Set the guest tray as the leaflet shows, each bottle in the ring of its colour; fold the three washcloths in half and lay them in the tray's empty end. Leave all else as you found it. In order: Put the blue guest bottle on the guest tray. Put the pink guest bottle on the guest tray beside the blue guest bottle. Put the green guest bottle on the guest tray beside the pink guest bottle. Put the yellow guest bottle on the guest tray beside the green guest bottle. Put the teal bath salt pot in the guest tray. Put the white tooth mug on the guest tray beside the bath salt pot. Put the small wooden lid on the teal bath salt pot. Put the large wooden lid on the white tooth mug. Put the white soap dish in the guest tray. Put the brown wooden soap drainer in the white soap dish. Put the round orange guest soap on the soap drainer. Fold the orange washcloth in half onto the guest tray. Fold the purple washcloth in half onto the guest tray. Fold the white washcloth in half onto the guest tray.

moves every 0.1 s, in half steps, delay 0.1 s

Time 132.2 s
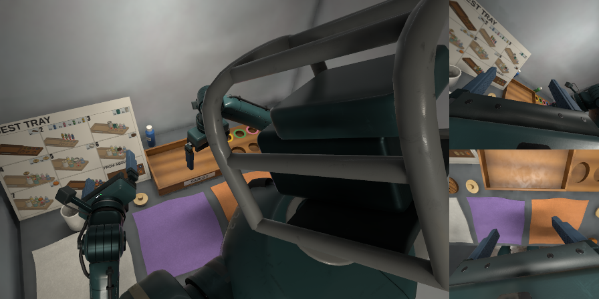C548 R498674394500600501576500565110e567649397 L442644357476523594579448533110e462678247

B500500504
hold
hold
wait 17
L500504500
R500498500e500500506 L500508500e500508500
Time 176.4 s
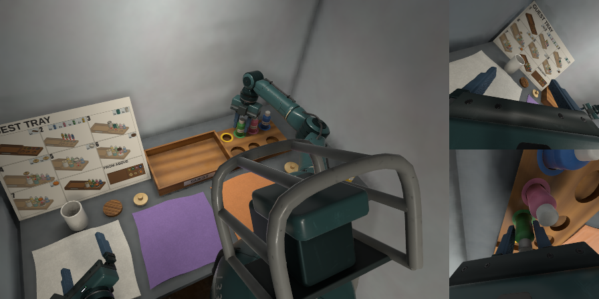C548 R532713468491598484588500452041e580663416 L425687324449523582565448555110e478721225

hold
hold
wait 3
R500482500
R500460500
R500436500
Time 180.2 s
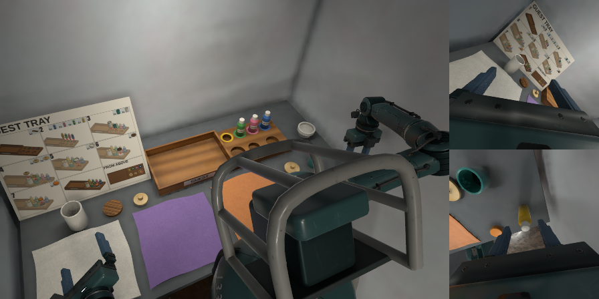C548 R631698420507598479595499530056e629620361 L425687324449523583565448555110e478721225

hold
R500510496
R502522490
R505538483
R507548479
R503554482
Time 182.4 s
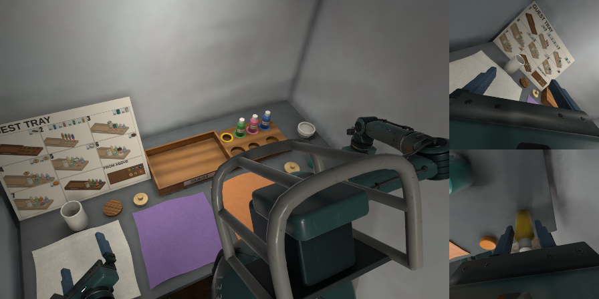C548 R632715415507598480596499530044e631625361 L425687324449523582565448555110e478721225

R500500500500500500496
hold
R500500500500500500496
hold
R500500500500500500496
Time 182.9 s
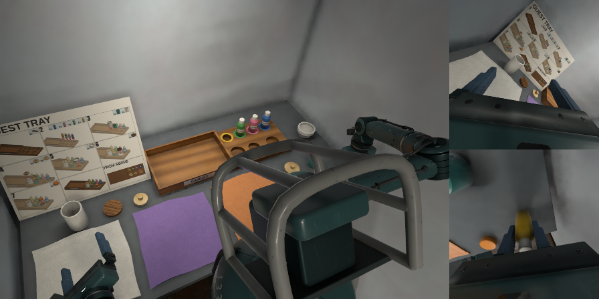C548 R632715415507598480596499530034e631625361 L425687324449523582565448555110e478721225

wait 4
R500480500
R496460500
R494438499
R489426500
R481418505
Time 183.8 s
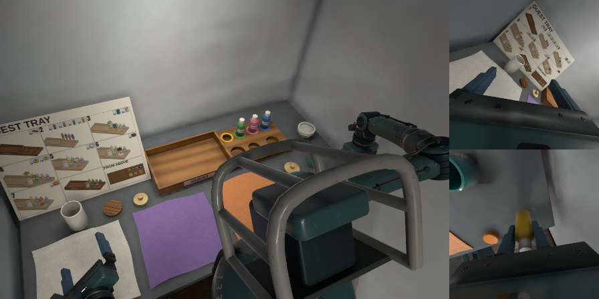C548 R632708415507598480596499530033e631622359 L425687324449523582565448555110e478721225

R466422509500502500500
R445442516500508500500
R428464521500512500500
R415484526499514502500
R412496527499514502500
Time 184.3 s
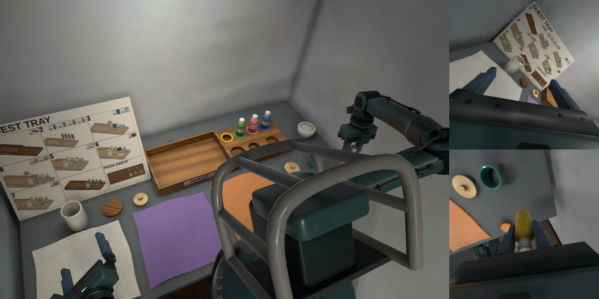C548 R623692417507598480597498526033e627614359 L425687324449523582565448555110e478721225

R411502529499516502500
R413502530500514500500
R412502527500514500500e484512552
R412502527500514500500
R412502527499514502500
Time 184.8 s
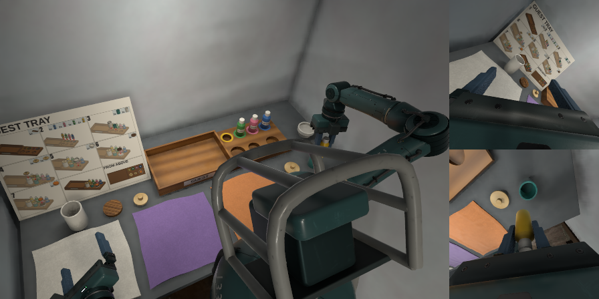C548 R600691425504598479599499513033e623615371 L425687324449524582565448555110e478721225

R413502530499514502500
R413502530502514501500
R412504527502514501500
R412502527500514500500
R413502530500514500500
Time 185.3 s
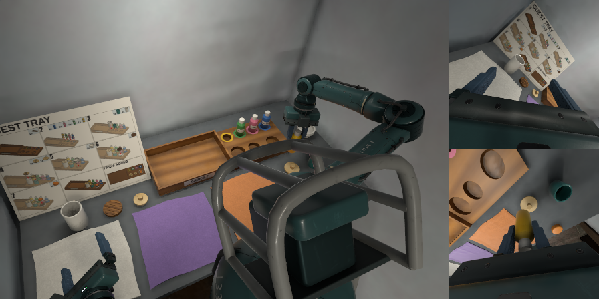C548 R574692433501598479600499499033e616619386 L425687324449523582565448555110e478721225

R414502528500514500500
R412502527501514503500
R412502527501514503500
R411502529500514500500
R411504529500514500500
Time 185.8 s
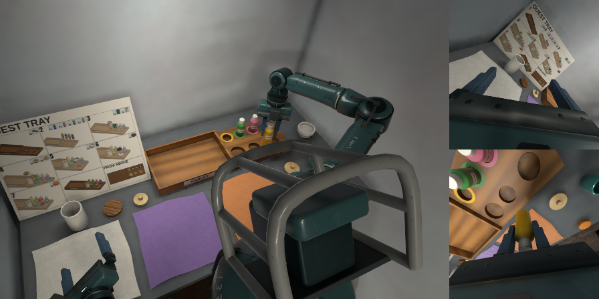C548 R551692440497598479599500486033e607630401 L425687324449524582565448555110e478721225

R413504530500512500500
R418506534502512501500
R421512542502512501500e405610539
R429520552e400574531
R438526558e405540524
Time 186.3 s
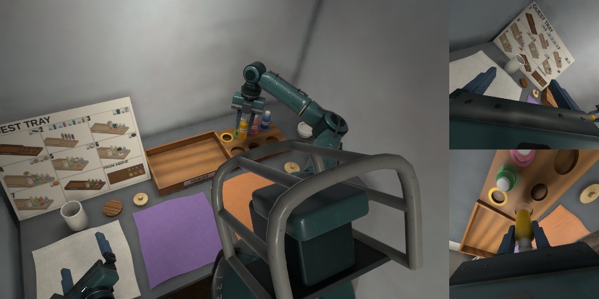C548 R531693448495598480597500475033e588658414 L425687324449524582565448555110e478721225

R456538551e426524516
R472546540e451516507
R488546523e480510502
R495534511
R499520502
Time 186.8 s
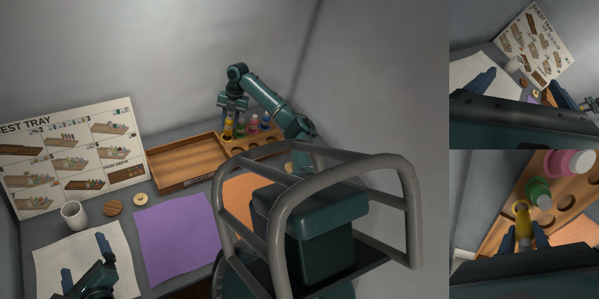C548 R519703460495598479596500473033e571665417 L425687324449523582565448555110e478721225

R500506500500500500500
R502500501
hold
hold
R500502500
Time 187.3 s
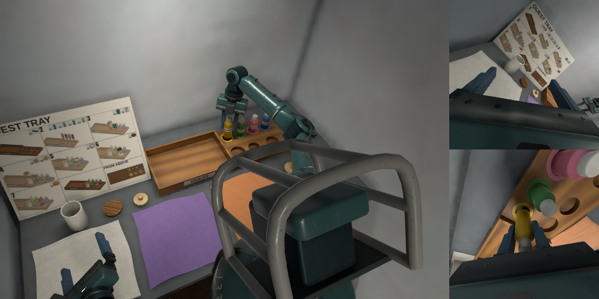C548 R518706460495598480596500473033e571666417 L425687324449523582565448555110e478721225

R501504503
R501508503
R500510500
R500512500
R500512500
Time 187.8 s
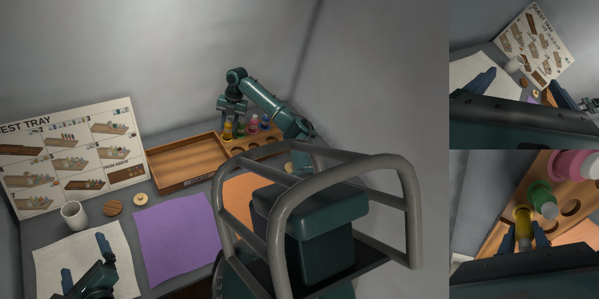C548 R519708461495598480596500474033e571666417 L425687324449523582565448555110e478721225

R500512500
R500512500
R500512500
R500512500
R500512500
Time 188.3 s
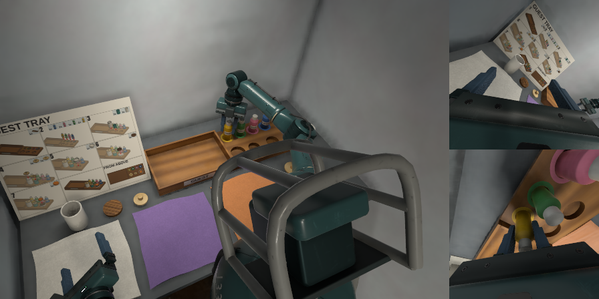C548 R519711461495598480596500474033e571667417 L425687324449523582565448555110e478721225

R500510500
R500510500
R500510500
hold
R500500500
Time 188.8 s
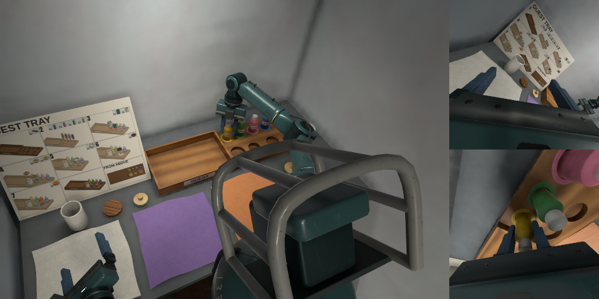C548 R519713461494598480596500474033e571668416 L425687324449523583565448555110e478721225

hold
hold
hold
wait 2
R500500500500500500523
hold
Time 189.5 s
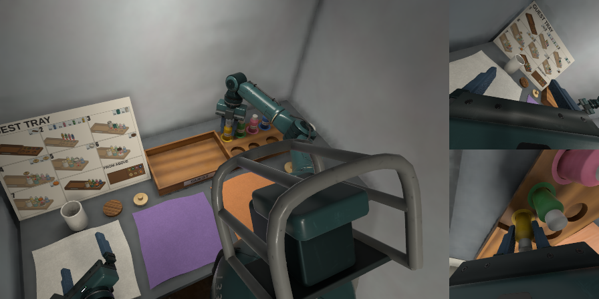C548 R519713461495598480596500474033e571668416 L425687324449523582565448555110e478721225

hold
hold
hold
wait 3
R500482500500500500514
R500460500
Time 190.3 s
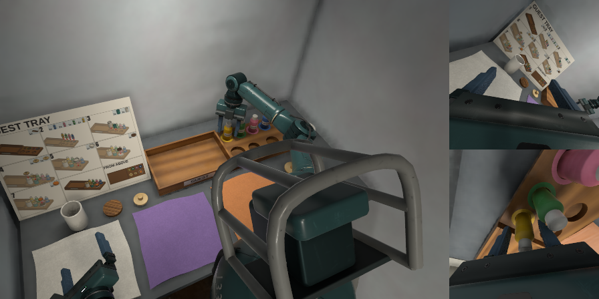C548 R519713461495598480596500474056e571668416 L425687324449523582565448555110e478721225

R500436500
R504424500
R520422494e517462505
R540434487501498498500
R565462480503496499500
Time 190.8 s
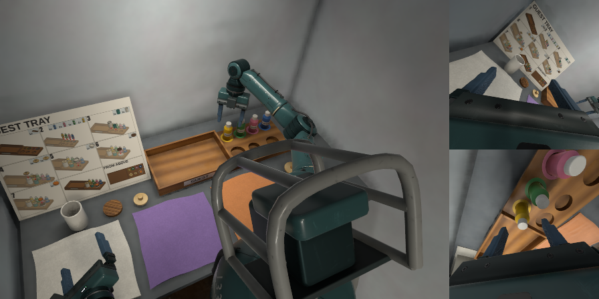C548 R520698460495598480596500473070e572663417 L425687324449524582565448555110e478721225

R582488477504496500500
R590502474504496500500
R591502472503496499500
R588502473503496499500
R590504474503496499500e573406447
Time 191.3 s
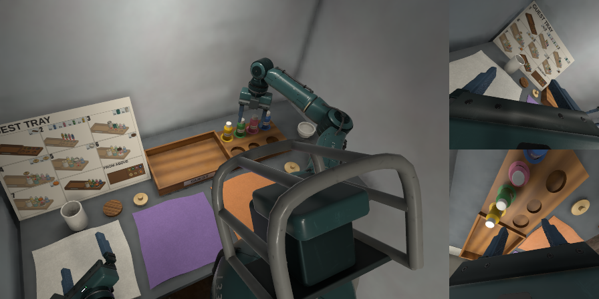C548 R538693455496599484597500477070e595649411 L425687324449523583565448555110e478721225

R590504474503496499500e562418442
R590502474504496502500e554432441
R590502474504496500500
R590502474503496499500
R590504474503496499500
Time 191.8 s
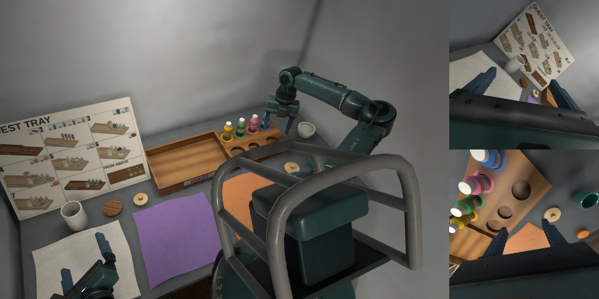C548 R564694447497599487598500481070e611628396 L425687324449523583565448555110e478721225

R588504473504496500500
R590504474505496498500
R588504473503496497500
R587508475503496497500
R585516476504496500500
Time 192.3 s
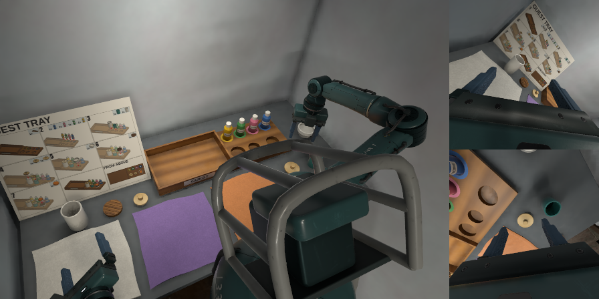C548 R587695440499600491599500485070e620620381 L425687324449523583565448555110e478721225

R570530480503496499500
R551542487
R531542494
R519534497
R510518498
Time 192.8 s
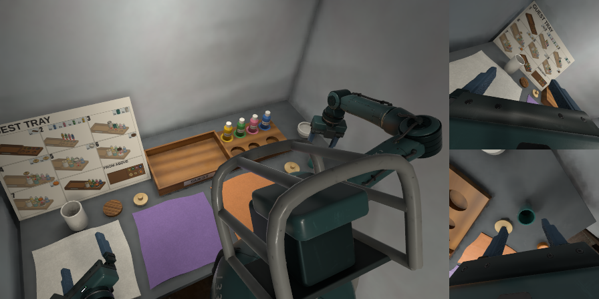C548 R603703436499600492599500487070e625620374 L425687324449524583565448555110e478721225

R503506499
hold
hold
R500508500
R499520502
R499534502
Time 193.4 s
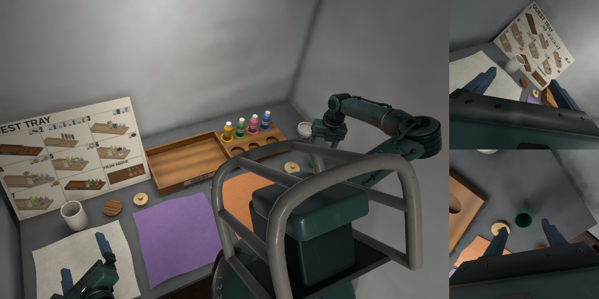C548 R605706435500600492599499487070e625621374 L425687324449523582565448555110e478721225

R499542502502502501500
R500544500
R500542500
R500532500
R500522500
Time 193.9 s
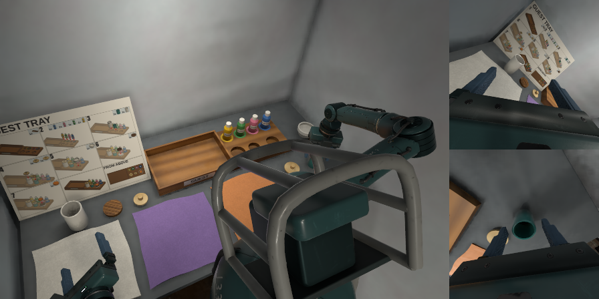C548 R604716436499600493599500487070e624624378 L425687324449523583565448555110e478721225

R500510500
hold
hold
R500500500500500500496
hold
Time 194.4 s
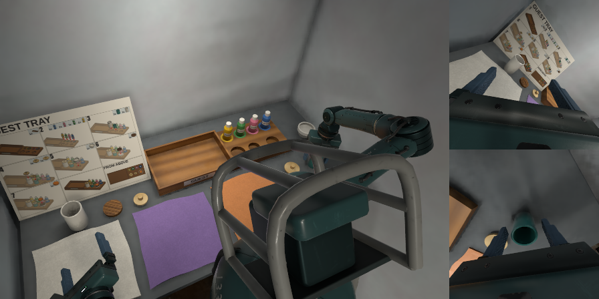C548 R604719436499600493599500487070e624625379 L425687324449523582565448555110e478721225

R500500500500500500496
hold
R500500500500500500496
hold
R500500500500500500496
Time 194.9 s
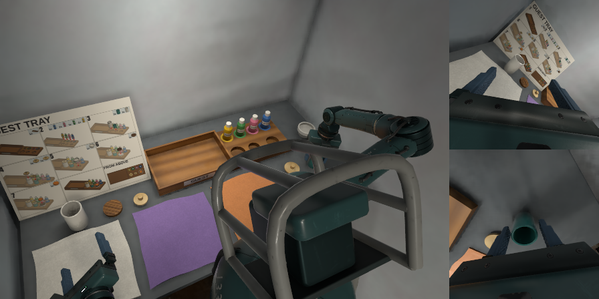C548 R604719436499600493599500487060e624625379 L425687324449523582565448555110e478721225

hold
R500500500500500500496
hold
R500500500500500500496
hold
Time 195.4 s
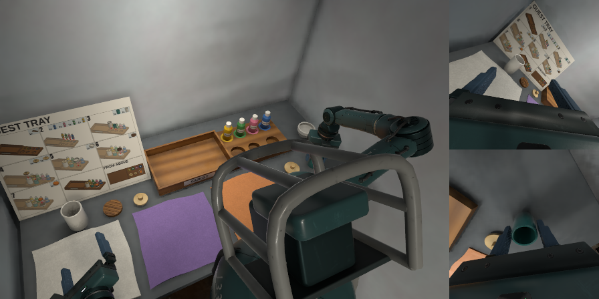C548 R604719436499600493599500487048e624625379 L425687324449523582565448555110e478721225

R500500500500500500496
hold
R500500500500500500496
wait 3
R500482500
R500462500
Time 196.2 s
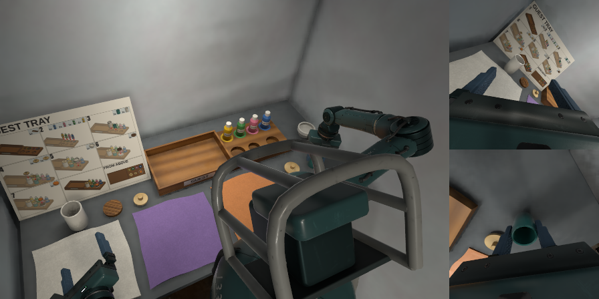C548 R604719436499600493599500487045e624625379 L425687324449523582565448555110e478721225

R497440501
R490432502
R466440507498496499500
R442458514498492499500
R424480519500492500500
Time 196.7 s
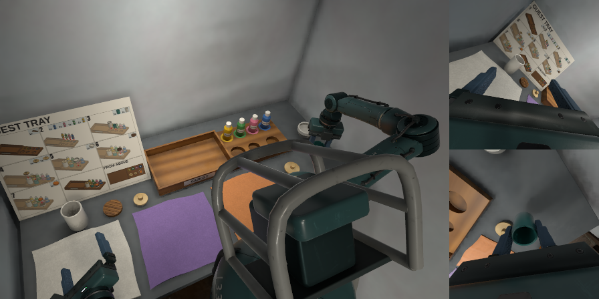C548 R602705437500600493599499487045e624621375 L425687324449523582565448555110e478721225

R418494519500492500500
R416500518500492500500
R415500520500490500500
R414498522499490502500e477530549
R417498521500492500500e474534550
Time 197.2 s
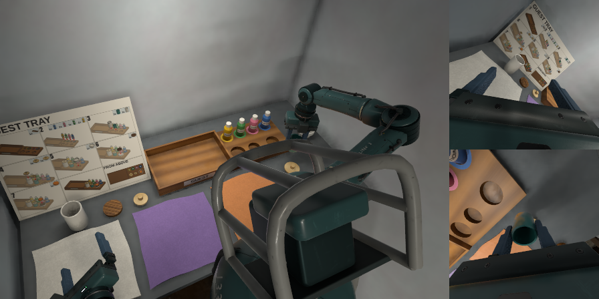C548 R580702441501600493600499495045e618623386 L425687324449524582565448555110e478721225

R416500523502492501500
R415500520500490500500
R415500520500490500500
R420504520500490500500
R432518516
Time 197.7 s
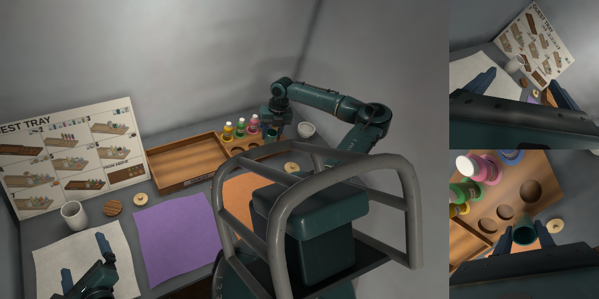C548 R556702447502600493600499504045e610633399 L425687324449524582565448555110e478721225

R445532511502496501500
R466534507
R481528503
R493516501
hold
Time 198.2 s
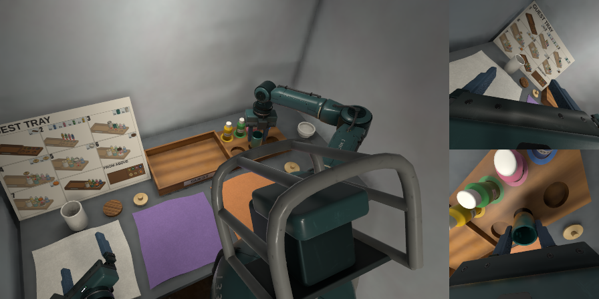C548 R546709449501600493600499507045e602642407 L425687324449524582565448555110e478721225

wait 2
R500500500
R502504501
R502508501
R502510501
R500510500
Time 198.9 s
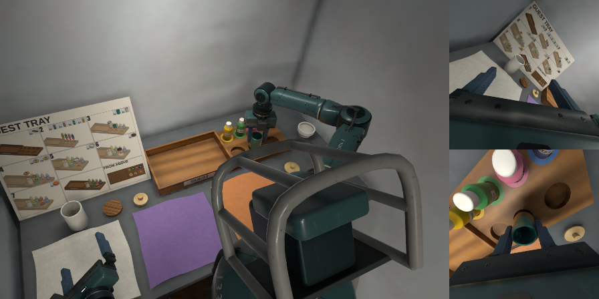C548 R546711450501600493600499507045e602642407 L425687324449523582565448555110e478721225

R500512500
R498512499
R500512500
R500512500
R500512500
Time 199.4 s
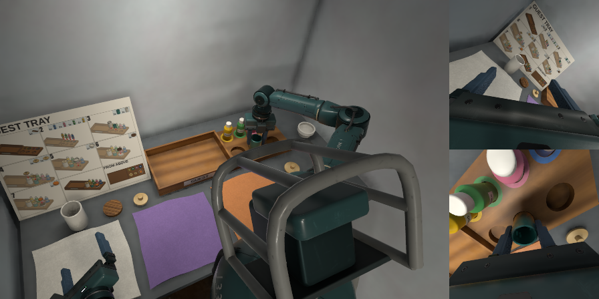C548 R546714450501600493600499507045e602643407 L425687324449523582565448555110e478721225

R500510500
R500510500
R500510500
R500512500
R500500500
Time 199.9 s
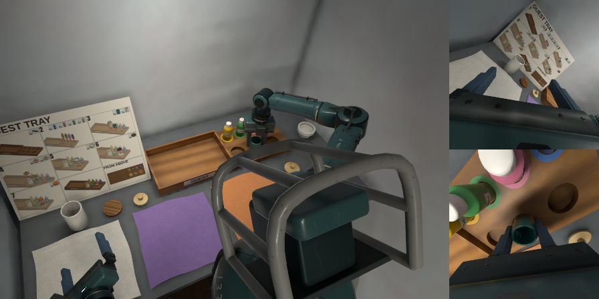C548 R546717450501600493600499507045e601643407 L425687324449523582565448555110e478721225

hold
hold
hold
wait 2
R500500500500500500521
hold
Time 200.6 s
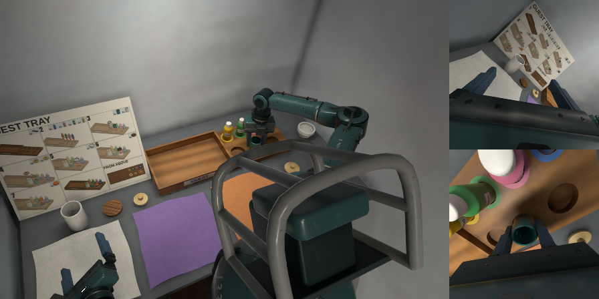C548 R546717450501600493600499507045e601643407 L425687324449523582565448555110e478721225

hold
hold
hold
hold
R500482500500500500518
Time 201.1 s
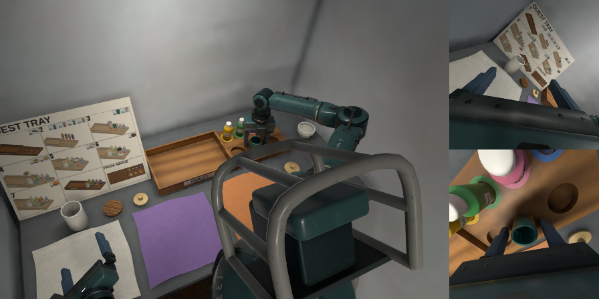C548 R546717450501600493600499507066e601643407 L425687324449523582565448555110e478721225

R501460498
R500438496
R495428491
R482430481500496500500
R465442470502490501500
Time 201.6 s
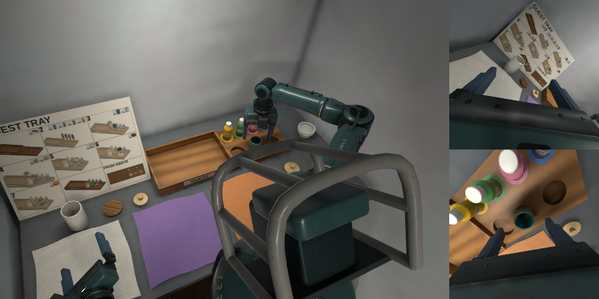C548 R545703448501600494600499507084e603641406 L425687324449523582565448555110e478721225

R446464459504484502500
R435480454505478504500
R427490451507476505500
R426490449507478503500
R425490448506478502500
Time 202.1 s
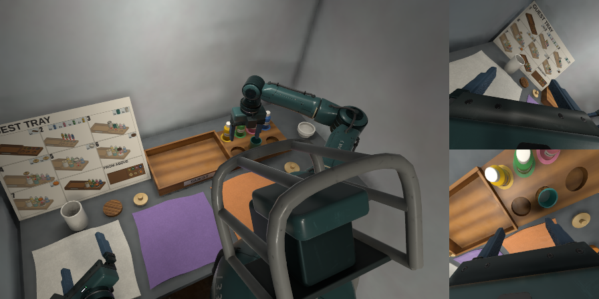C548 R530696437499600499597501524084e600644408 L425687324449524582565448555110e478721225

R425490448506478502500
R425492448507478505500
R426492449507478505500
R426490449507478503500
R425492448506478502500
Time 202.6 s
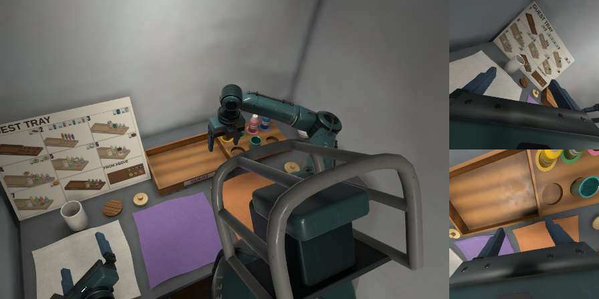C548 R512694425496600503591502541084e587656415 L425687324449524582565448555110e478721225

R425492448506478502500e419532515
R425492448507478503500e423516512
R425490448507478505500e424494510
R425490448507478505500e427490508
R426492450506478502500e426486505
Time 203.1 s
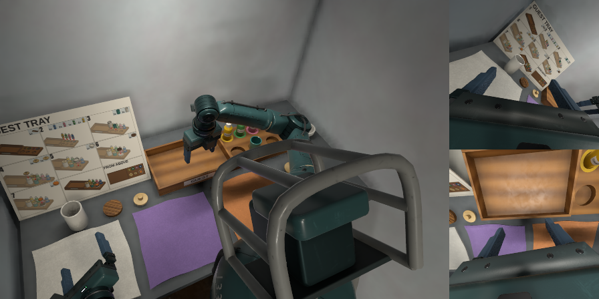C548 R492691411493599508581501558084e566662418 L425687324449523582565448555110e478721225

R424494450506478502500e419484500
R420496452505478504500e423478497
R420498454504478506500e423486491
R419500456503480508500
R419502456502480505500
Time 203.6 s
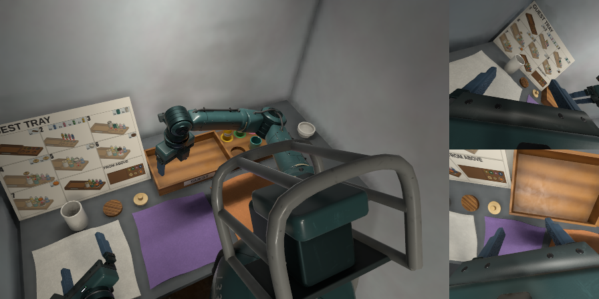C548 R470690397487598511567500575084e545658418 L425687324449523582565448555110e478721225

R416504457502480505500
R415502459502478505500
R417502460503478508500
R418502458503480508500
R417502455502480505500
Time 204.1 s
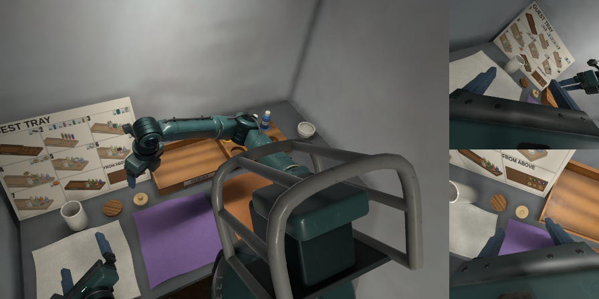C548 R448691386480597510551502586084e525659411 L425687324449524582565448555110e478721225

R416502457502480505500
R416502457504480506500e441486459
R418502458504480506500
R418502458503480508500
R418504458501478507500
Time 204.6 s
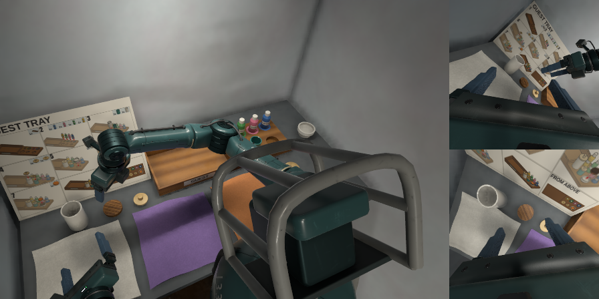C548 R426691374475596509535501594084e508656400 L425687324448523582565448555110e478721225

R419504461503478508500
R425504463504478506500
R435514470502484505500
R448524480
R463530490
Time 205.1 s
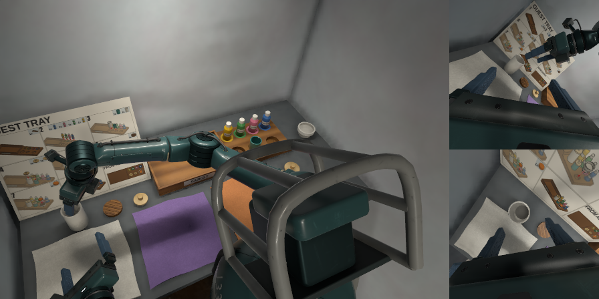C548 R407694365469595506518500598084e495655385 L425687324449524582565448555110e478721225

R477528497
R489516500
R497506501
hold
hold
R493508501500498500500
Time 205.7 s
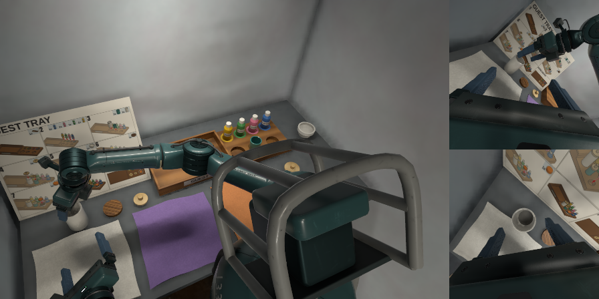C548 R403698364469595506518500598084e492656379 L425687324449523582565448555110e478721225

R486518503
R481530503
R480538502502500501500
R486546503
R494546499
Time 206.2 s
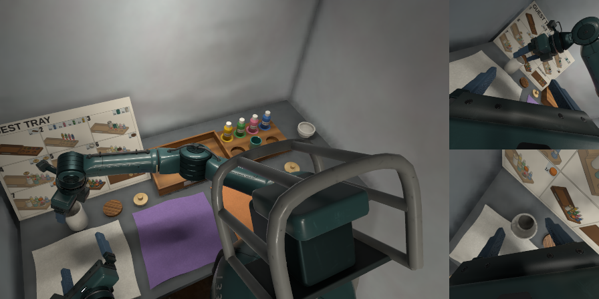C548 R400703364469595505518500598084e490658375 L425687324449524582565448555110e478721225

R500538500
R498524499
hold
R500504500
hold
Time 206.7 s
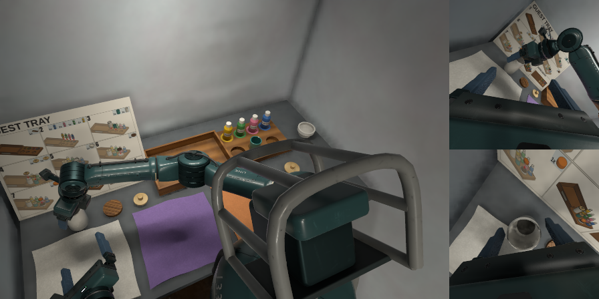C548 R399712364469595506517499598084e490662373 L425687324449523582565448555110e478721225

hold
R500498500500500500495
hold
R500500500500500500495
R500500500500500500495
